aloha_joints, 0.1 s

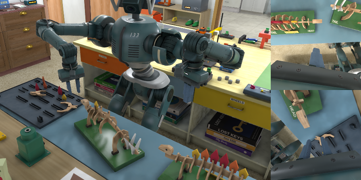R joints 99 30 -98 106 -80 84 7, 413 -80 134, -4 2 -100, 92 -38 -5, 30. L joints 135 81 -111 96 -80 113 -1, 370 476 279, 0 -1 -100, -29 -96 0, 0. Torso joints 310. Base. Camera 1121 774 745, -72 -50 -49, -58 81 3
[2.361, 1.421, -1.933, 1.682, -1.401, 1.973, -0.019, 0.00, 1.733, 0.531, -1.707, 1.851, -1.404, 1.468, 0.123, 0.28, 0.310, 0.000, 0.000, 0.000]

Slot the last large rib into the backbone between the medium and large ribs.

[2.361, 1.421, -1.933, 1.682, -1.401, 1.973, -0.020, 0.00, 1.685, 0.671, -1.748, 1.936, -1.465, 1.430, 0.091, 0.28, 0.310, 0.000, 0.000, 0.000]
